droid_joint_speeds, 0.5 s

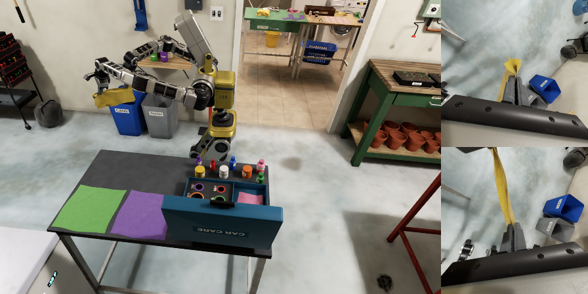R joints 113 6 -102 74 -88 87 -152, 539 -10 231, 36 -15 -92, 55 -76 34, 2. L joints 108 9 -109 44 -71 70 71, 664 81 230, 37 -15 -92, 55 -76 34, 3. Torso joints 380. Base. Camera -136 1435 1040, 4 -76 -65, -100 -9 4

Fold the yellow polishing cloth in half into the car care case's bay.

[0.00, 0.00, 0.00, 0.00, 0.00, 0.00, 0.00, 0.96, 0.00, 0.00, 0.00, -0.01, 0.00, 0.00, 0.00, 1.00, 0.000, -0.269, 0.000, 0.000]
